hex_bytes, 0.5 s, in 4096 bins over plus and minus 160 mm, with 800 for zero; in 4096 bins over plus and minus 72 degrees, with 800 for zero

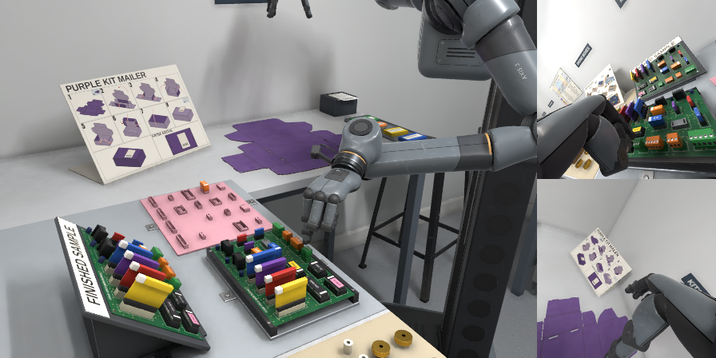R 64 103 1462, 0 100 0, -96 0 28, 96, tips 17 -13 122, 29 106 123, 6 107 125, -18 107 121. L 75 422 696, -22 91 -34, 46 41 79, 0, tips 23 -43 81, 23 -47 124, 6 -44 75, -13 -40 67. Base. Camera 1342, 0 41 91, 100 0 0

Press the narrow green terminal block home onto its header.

80080080080080080000080080080080080080080080080080080080080B85089F800800800FFF800800800800800800800800800800800800800800800
